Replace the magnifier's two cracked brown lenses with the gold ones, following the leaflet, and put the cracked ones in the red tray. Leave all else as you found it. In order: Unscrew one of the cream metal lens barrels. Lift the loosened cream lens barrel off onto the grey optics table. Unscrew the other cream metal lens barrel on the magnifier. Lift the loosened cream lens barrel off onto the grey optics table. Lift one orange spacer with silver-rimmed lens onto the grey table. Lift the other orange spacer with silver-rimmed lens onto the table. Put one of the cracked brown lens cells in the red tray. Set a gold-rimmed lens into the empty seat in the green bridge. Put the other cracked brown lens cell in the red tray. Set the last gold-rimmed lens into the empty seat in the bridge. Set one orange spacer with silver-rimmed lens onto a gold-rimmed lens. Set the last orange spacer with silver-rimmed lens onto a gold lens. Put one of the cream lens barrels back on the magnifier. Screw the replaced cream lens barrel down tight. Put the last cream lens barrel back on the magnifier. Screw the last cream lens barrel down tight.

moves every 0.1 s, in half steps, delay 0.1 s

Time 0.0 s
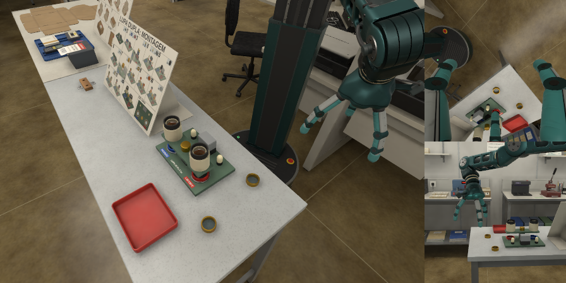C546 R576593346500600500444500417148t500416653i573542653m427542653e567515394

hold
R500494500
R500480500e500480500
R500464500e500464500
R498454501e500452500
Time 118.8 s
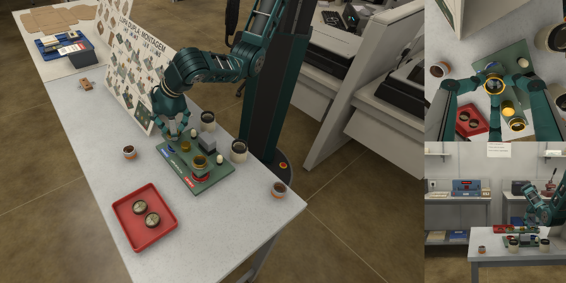C546 R472627378500600500595500470035t500472652i522513652m479512651e529590421

Rt500499500i499500500m501500500
Ri501501500m499500500
Rt500499500i502501500m498501500
Rt500499500
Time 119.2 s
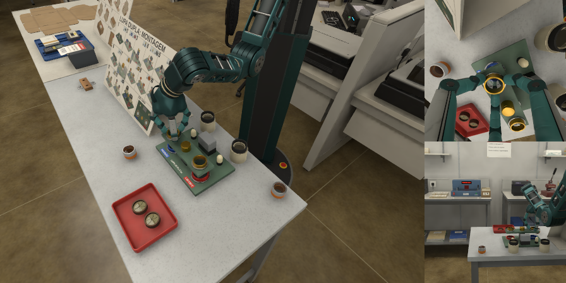C546 R472627378500600500595500470039t500470652i524514652m478513652e529590421

hold
R500494500t500495500i505503500m495503500
R500484500t500494500i507504500m492504500
R497466499
R493450498500498500500i504502500
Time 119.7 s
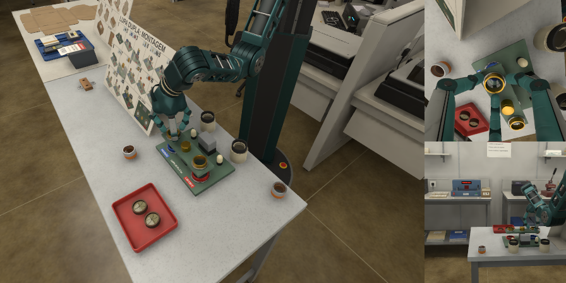C546 R472624378500600500595500470051t500465652i529517652m472516652e528589420

R480452497500492500500m498501500
R457472493500484500500
R434496489500474500500m499501501
R418514487500468500500
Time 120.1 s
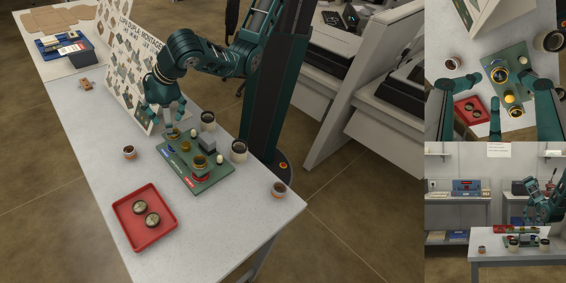C546 R465616377500600500598500478056t500464652i531518652m469518652e522585418

R408526484500464500500
R405530483498462501500
R412534485498464501500
R425542489499470503500
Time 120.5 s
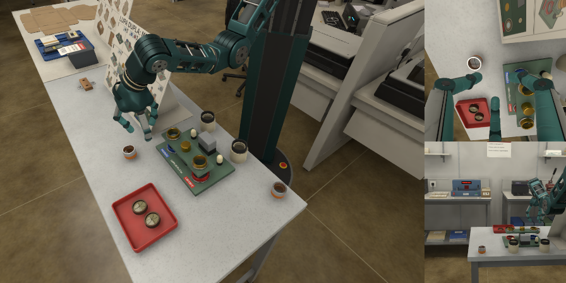C546 R446622374501600501600499505056t500464652i531518652m468518653e510576416

R445546491497480503500
R473542496497488503500
R490530497
R499516498
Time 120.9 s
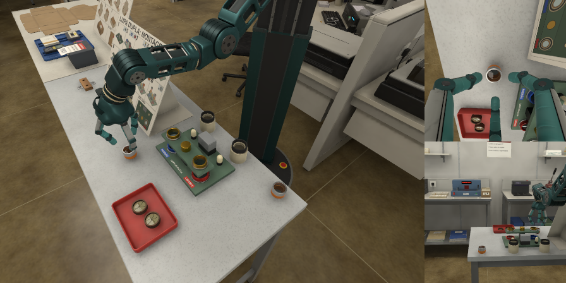C546 R436631372500600500598500519056t500464652i531518652m468518653e505571416

hold
hold
hold
R500512500i499500500m502499499
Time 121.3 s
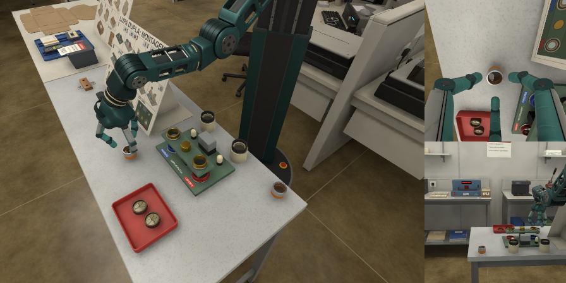C546 R436632372500600500598500519056t500464652i531518652m468518653e506571416

R500526500t500503499i495497499m506496498
R500542500t500501501i499499501m502499500
R500552500t500501500i498499500m502499500
R500546500t500505500i494497499m506497499
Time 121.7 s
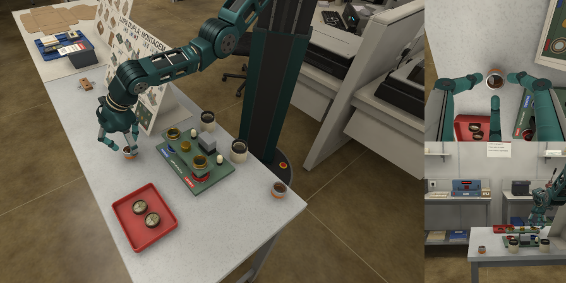C546 R436639372500600500598500519051t500465652i529517652m471517652e504570415

R500530500t500504500i497498500m502499500
R500514500500500500500t500502500i497499500m502499500
Rt500505499i494496499m506497499
Rt500500501i501501501m499500501
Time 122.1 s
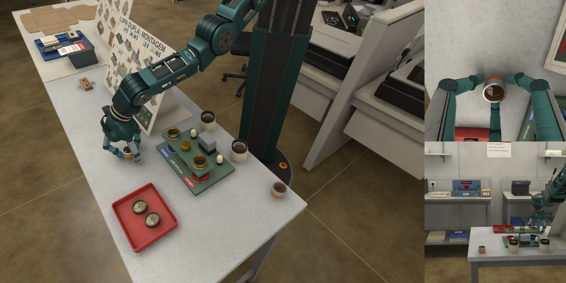C546 R436644372500600500598500519044t500469652i526515652m474515652e503567414

Rt500501501i500500501m500500501
Ri500500501m500500501
Rt500504498i494496498m506497498
Rt500508497i489494496m511494496
Rt500509497i488493495m511493495
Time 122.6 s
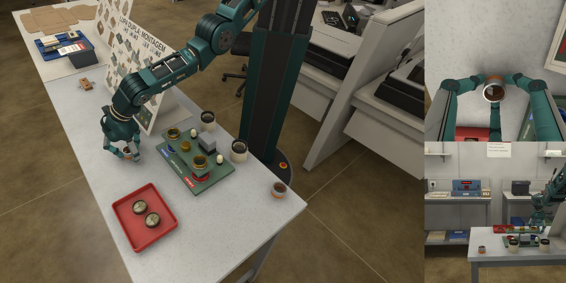C546 R436644372500600500598500519037t500472652i522513652m477513652e503568414

Ri490494496m510494496
hold
hold
R500488500
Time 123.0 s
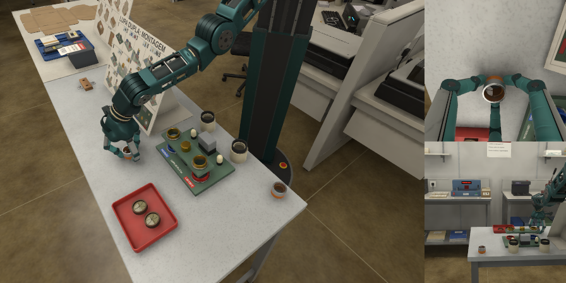C546 R436645372500600500598500519035t500473652i522512652m478513651e503568414

R500472500
R504448500500502500500
R514426503500506500500
R536414505500514500500
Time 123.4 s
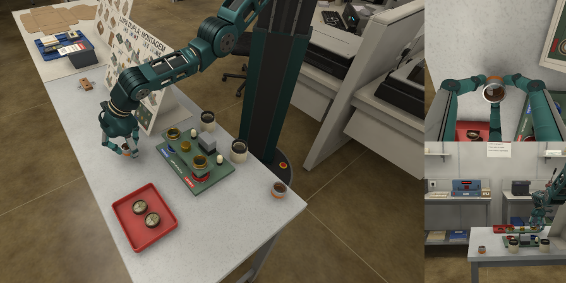C546 R436636372500600500598500517035t500473652i522512652m478513651e507573416

R560418511501522497500
R582438513501532497500
R594462515502538499500
R596480516502538499500
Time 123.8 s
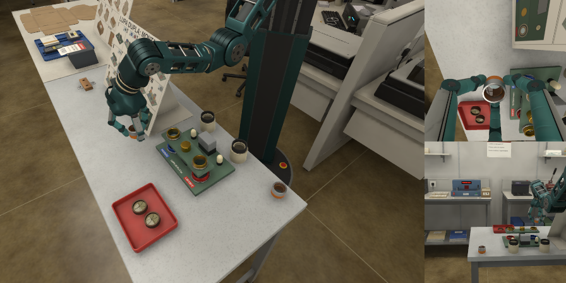C546 R450621375499600499600501499035t500473652i522512652m478513651e517582418

R592486516501536497500
R575492511501530497500
R555496509501524497500
R534498506501514497500
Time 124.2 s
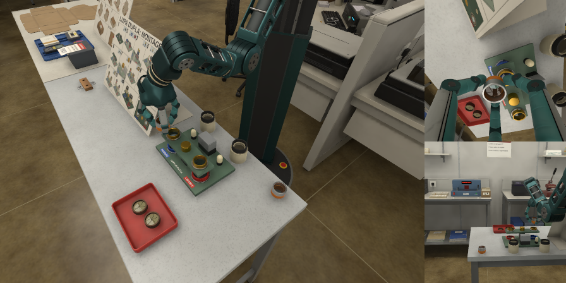C546 R468618378499600499597500475035t500473652i522512652m478513651e526587419

R516498502502506499500
R505500502
hold
R502500499
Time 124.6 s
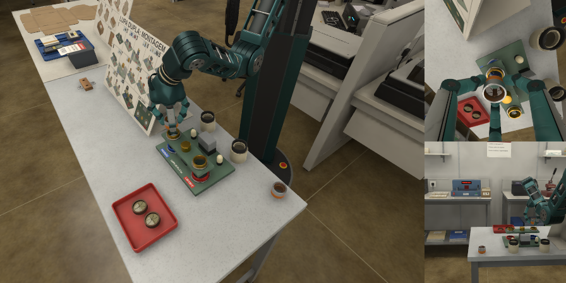C546 R472618378500600500595500470035t500473652i522512652m478513651e527588419

hold
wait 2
R500510500499502498500
R502520499
R502526499
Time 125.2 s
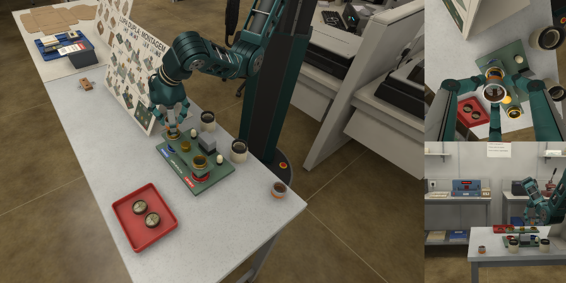C546 R472619378500600500595499469035t500473652i522512652m478513651e527588420

R500526500
R500522500
R500516500
R500508500
